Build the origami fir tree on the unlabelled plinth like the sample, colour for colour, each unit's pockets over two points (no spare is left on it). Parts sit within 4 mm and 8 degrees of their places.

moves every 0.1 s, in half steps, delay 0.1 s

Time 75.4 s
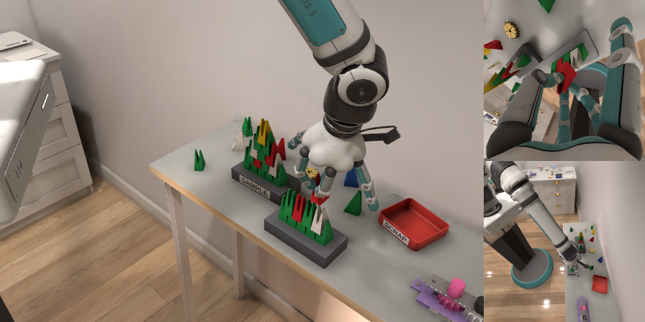C535 R533622402490596526429511431013t500484647i597468641m509512646r492511647l406469643e472486371

R496502499503504499500
R494508500503510497500
R494518498
R496526499
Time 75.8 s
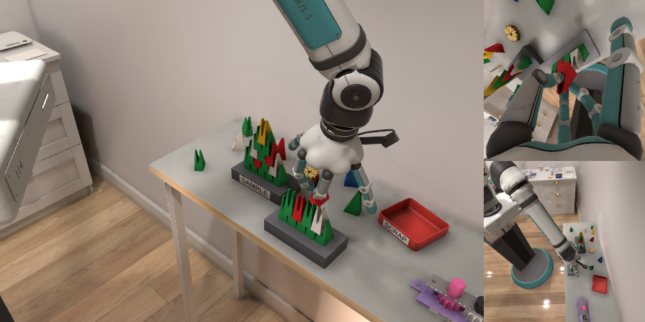C535 R533624402492596528426513434013t500485646i598468641m509512646r491511647l406469643e472486371

R498530499
R499530497
R499526497
R497520497
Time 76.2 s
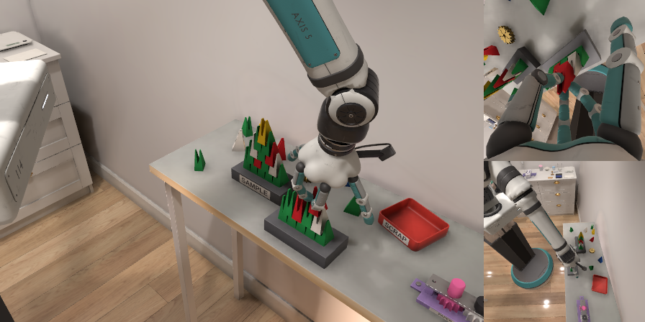C535 R533631402492596528426513434014t500485646i597468641m509512646r491511647l406469643e475490372

R497514497
R499510497
hold
Rm501498500r501494497
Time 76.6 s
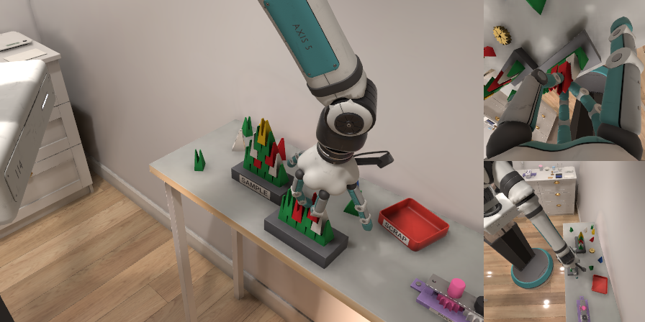C535 R533633402492596528426513434014t500484647i597468641m509512646r491511647l406469643e477492372

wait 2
Rt500504499m500499500r501497499
Rt500499500m500500499r500500501
Rr500501500
Rm501501500r499500500
Rt500499499r499501499
Rt500499500m502502501
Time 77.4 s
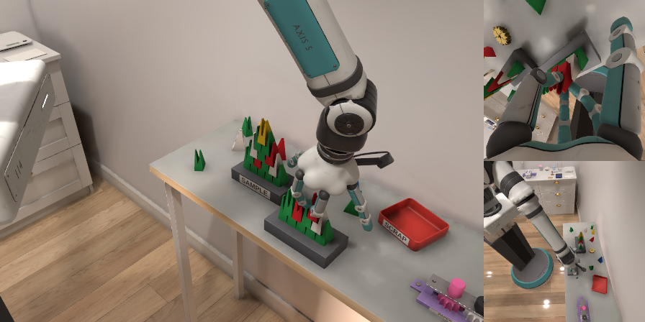C535 R533634402492596528426513434017t500482647i598468641m509513646r490513647l406469643e477493372

Rt500495500i501500499m504505500r497504499l499500499
Rt500493500i508497494m505506500r495507500l490497494
Rt500494500i510497492m503504500r496506500l487496492
Rt500498500i512496491l487496491
R498492499t500501500i509497493r500501500l490497492
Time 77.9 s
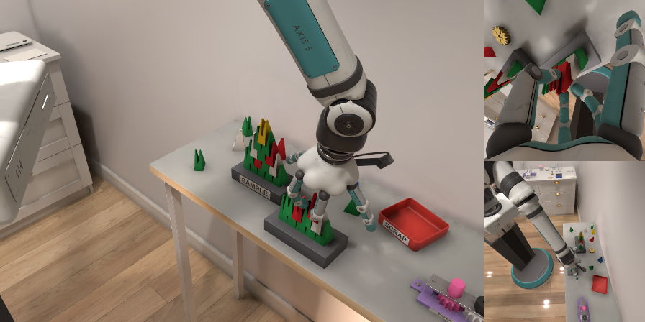C535 R533634402492596528426513434030t500476647i604466636m513518646r486518647l396466637e477493372

R498482499i506498495l495498496
R499472497l494498494
R499464497i501500499l496499497
R492462503i502499498l497499497
